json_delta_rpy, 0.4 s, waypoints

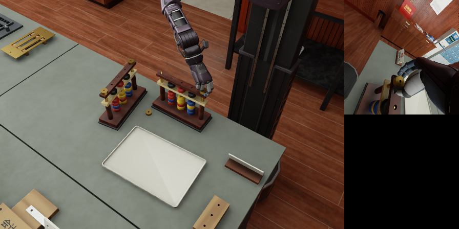R 325 -85 196, 0 -1 -100, 34 94 -1, 29, tips 13 19 104, 20 60 106, 5 60 105, -8 34 51, -18 33 46. Base. Camera 1102 362 1061, -52 -41 -75, -60 80 -1

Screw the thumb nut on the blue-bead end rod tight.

{"arm": {"position": {"x": 0.8, "y": -0.3, "z": 0.8}, "rotation": {"roll": 0.2, "pitch": 0.5, "yaw": 51.5}, "grip": 0.32, "thumb": {"thumb_x": 0.0, "thumb_y": 1.9, "thumb_z": 0.0}, "index": {"index_x": 0.0, "index_y": -4.0, "index_z": 0.0}, "middle": {"middle_x": 0.0, "middle_y": -3.4, "middle_z": 0.0}, "ring": {"ring_x": 0.0, "ring_y": -0.1, "ring_z": 4.5}, "little": {"little_x": 0.6, "little_y": -0.1, "little_z": 4.2}}, "base": {"forward": 0.3, "left": 0.5, "turn_left": 0.0}}
